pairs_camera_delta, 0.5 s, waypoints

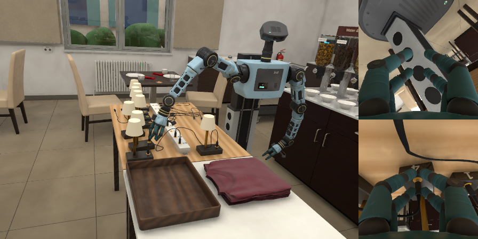R -142 97 1419, -39 91 16, 33 30 -90, 4, tips 18 -10 131, 19 10 131, -19 12 132, -19 -11 131. L 687 296 2044, -80 60 7, -25 -23 -94, 17, tips 19 17 131, 19 -17 131, -19 -16 131, -19 17 131. Base. Camera 1465, 7 -93 -36

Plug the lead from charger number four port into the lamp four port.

R: position x=-2 y=+1 z=+0 rotation rx=+3.6 ry=+2.5 rz=-7.3 grip=+1 thumb thumb_x=+0 thumb_y=+1 thumb_z=+0 index index_x=+0 index_y=+0 index_z=+0 middle middle_x=+0 middle_y=-22 middle_z=-11 ring ring_x=+0 ring_y=+23 ring_z=-12 | L: position x=+0 y=+0 z=+0 rotation rx=+0.1 ry=+0.0 rz=-0.1 grip=+1 thumb thumb_x=+0 thumb_y=+0 thumb_z=-1 index index_x=+0 index_y=-1 index_z=-1 middle middle_x=+0 middle_y=+0 middle_z=+0 ring ring_x=+0 ring_y=+0 ring_z=+0 | base forward=+0 left=+0 turn_left=+0.0
